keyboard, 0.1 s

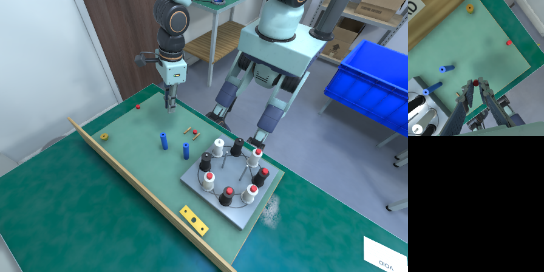R -93 465 473, -10 99 -4, -46 -1 89, 15. Base. Camera 589, 5 80 60, 100 -6 0

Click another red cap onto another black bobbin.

> d21 r4 s11 q4 x15
